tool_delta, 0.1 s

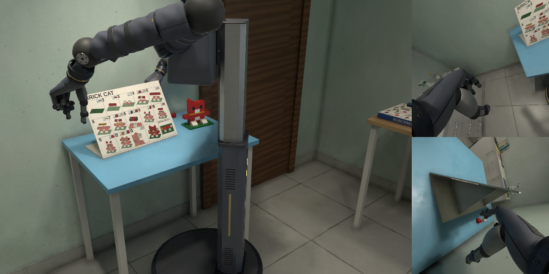R -306 565 1901, -40 91 11, -26 0 -97, 96, tips 15 -12 123, 24 106 124, 6 106 125, -10 40 66, -21 39 60. L -378 349 983, 0 100 0, 85 0 -52, 31, tips 15 -15 124, 15 -78 125, 6 -43 74, -10 -40 66, -21 -40 59. Base. Camera 722, 0 39 92, 100 1 0

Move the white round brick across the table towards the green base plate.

R500499500500500500499t500500500i500500500m500500500r500500500l501500499 L501500500500500500501t500500500i500500500m500500500r500500500l500500500 B500500525
